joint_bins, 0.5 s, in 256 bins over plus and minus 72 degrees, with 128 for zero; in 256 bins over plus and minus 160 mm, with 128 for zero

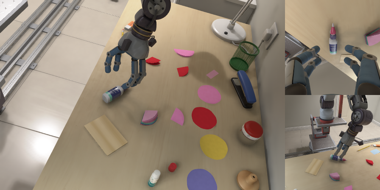R joints -1 41 92 -19 59 46, 874 -62 85, -18 -29 -94, 84 -54 0, 63, tips 18 -39 147, 18 39 147, -18 39 147, -18 -39 147. Torso joints 319. Camera 967 -624 678, -1 65 -76, 96 23 18

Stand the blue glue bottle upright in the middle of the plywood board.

131 135 132 125 117 130 89 128 135 128 128 121 127 128 121 127 128 135 127 128
